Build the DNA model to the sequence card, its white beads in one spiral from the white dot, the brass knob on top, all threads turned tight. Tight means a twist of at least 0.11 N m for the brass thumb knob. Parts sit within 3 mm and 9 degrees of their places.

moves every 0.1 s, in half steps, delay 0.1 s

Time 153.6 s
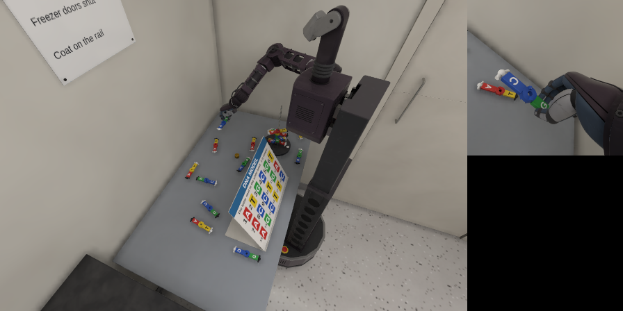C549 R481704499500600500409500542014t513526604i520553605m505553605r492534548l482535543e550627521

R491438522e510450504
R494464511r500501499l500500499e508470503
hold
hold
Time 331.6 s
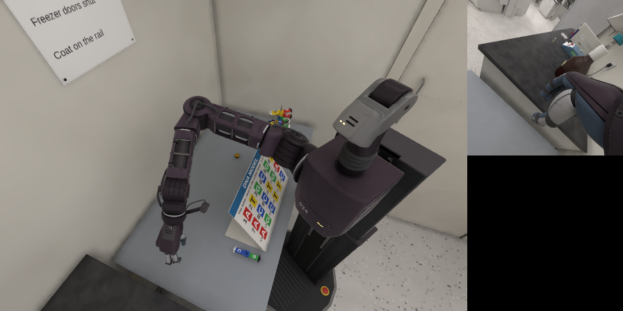C549 R455664299500600500474500404031t513518605i520561606m505561605r492534555l482533550e468609387

B500501510
hold
hold
hold
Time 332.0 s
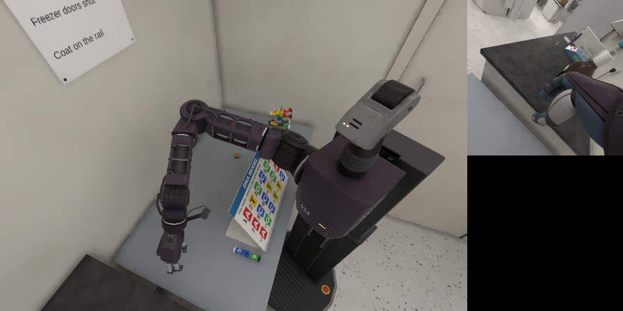C549 R456664295500600500477500403031t513518605i520561606m505561605r492534555l482533550e467609383

R510506499500492500500
R517514498500482500500
R524522498500470500500
R529528498500464500500
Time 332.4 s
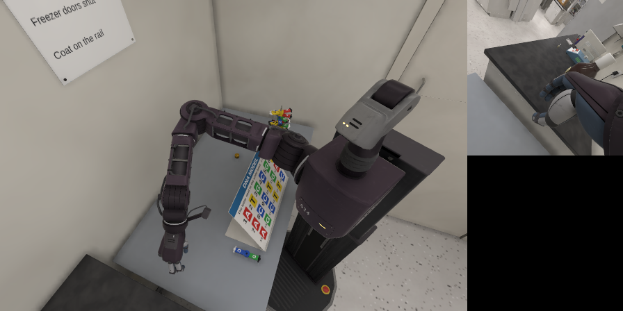C549 R458666295500600500482500402031t513518605i520561606m505561605r492534555l482533550e467609383

R531530499500460500500
R532532500500458500500
R533532498500460500500
R533532498500460500500
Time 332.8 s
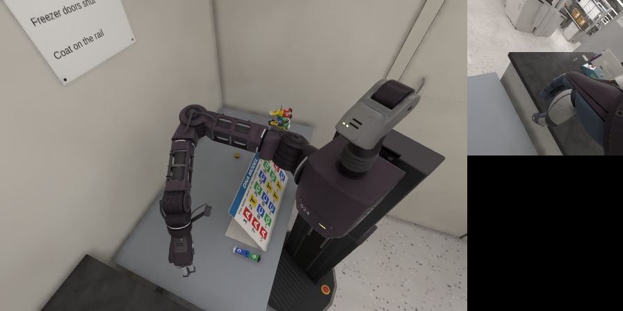C549 R463672295500600500509500400031t513518605i520561606m505561605r492534555l482533550e466613382

R533532498500460500500
R533532498500460500500
R533532498500460500500e493514480
R533532498500458500500
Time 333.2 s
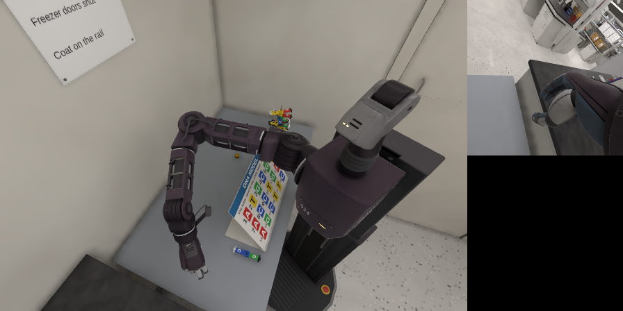C549 R469678295500600500536500407031t513518605i520561606m505561605r492534555l482533550e465618380

R532530500500460500500
R533530498500460500500
R533532498500460500500
R532532500500458500500
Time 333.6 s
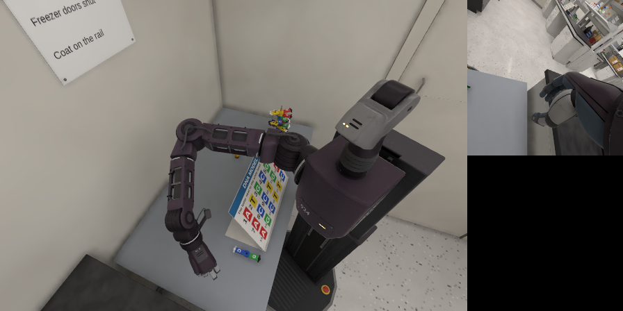C549 R476685295500600500560500420031t513518605i520561606m505561605r492534555l482533550e463621375

R532534500500458500500
R531534499500460500500
R528534500502460501500
R528534500502460501500e496514463
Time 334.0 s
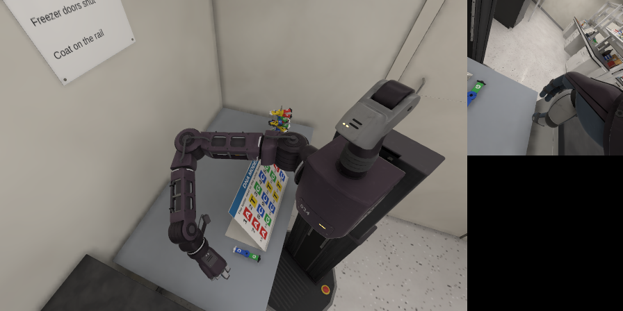C549 R481691295500600499580500441031t513518605i520561606m505561605r492534555l482533550e462626369

R526536499500460500500
R525536501500460500500
R524538502500460500500
R524538502499460502500
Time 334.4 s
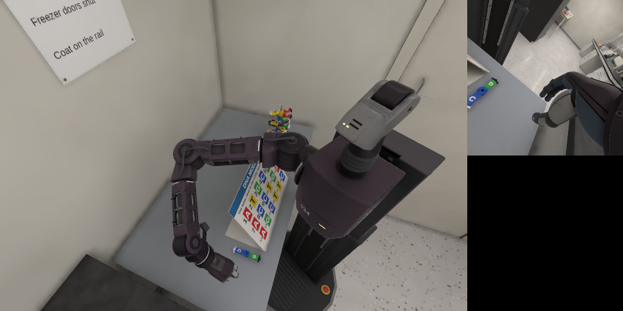C549 R486699295500600500594500465031t513518605i520561606m505561605r492534555l482533550e461630362

R523538500499460502500
R523538500500458500500
R522538501502458501500
R522540501502460501500e507518456
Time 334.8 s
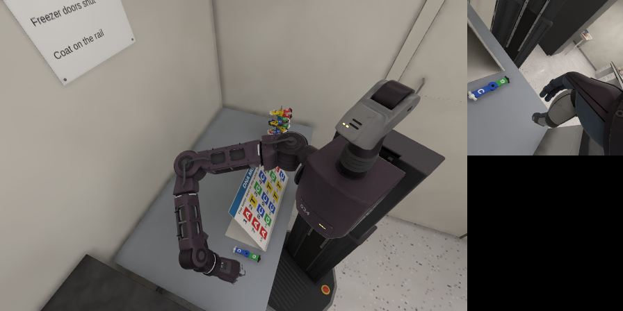C549 R491707296500600499600500493031t513518605i520561606m505561605r492534555l482533550e462636354

R522542501500460500500
R522546501500462500500
R521560503499462502500
R520574502499466502500
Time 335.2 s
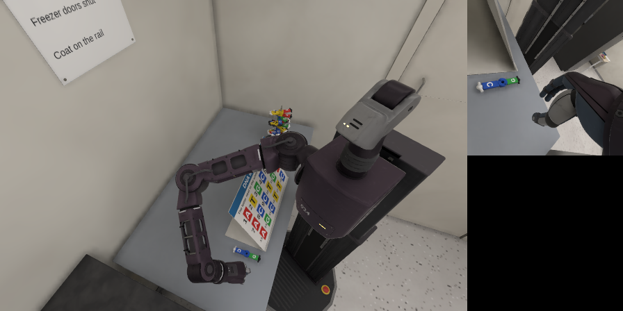C549 R495715296500600500598500521031t513518605i520561606m505561605r492534555l482533550e464641345

R513576501500478500500e521542464
R507566500
R503540499
R503514499499500502500
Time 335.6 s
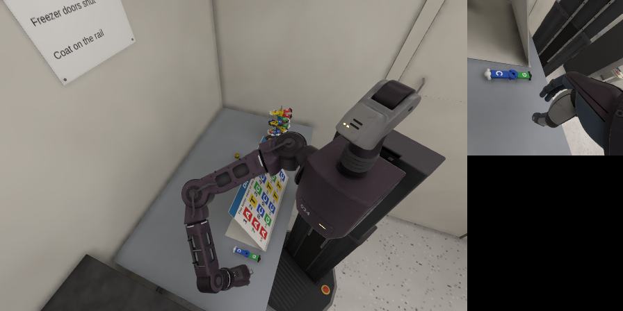C549 R497730296500600500593500537031t513518605i520561606m505561605r492534555l482533550e468649338

hold
hold
hold
hold
R501500498
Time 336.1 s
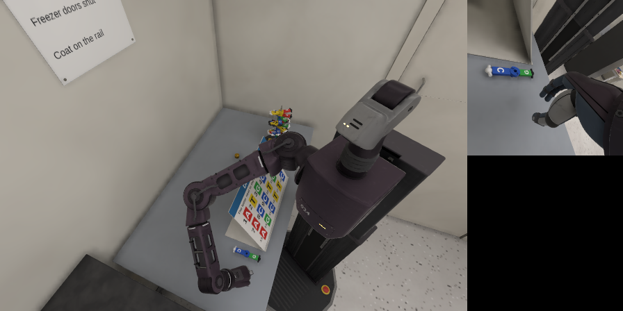C549 R497732296500600499593500537031t513518605i520561606m505561605r492534555l482533550e469650338

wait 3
Rt503502500i501503500
Rt523512498i502519499m500511502r500499506l500500501
Rt540530488i502537493m500534501r498505527l500500512
Rt541546474i502551479m499550493r495539545l494518534
